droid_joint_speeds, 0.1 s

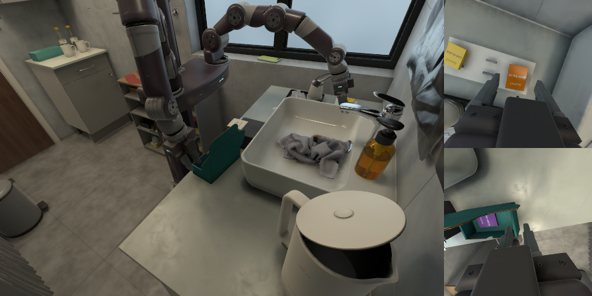R joints 47 30 9 126 35 21 -72, 304 -381 88, 13 16 -98, -13 -98 -18, 24. L joints 3 53 27 43 -3 35 7, 677 224 77, 36 5 -93, 13 -99 0, 76. Torso joints 695. Base. Camera 667 -736 559, -43 63 -64, 86 51 -7

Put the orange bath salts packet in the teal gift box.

[0.01, 0.00, 0.00, 0.00, 0.01, 0.00, -0.01, 0.74, 0.02, 0.34, -0.06, -0.17, 0.02, -0.11, -0.07, 0.23, 0.001, 0.000, 0.000, 0.00]
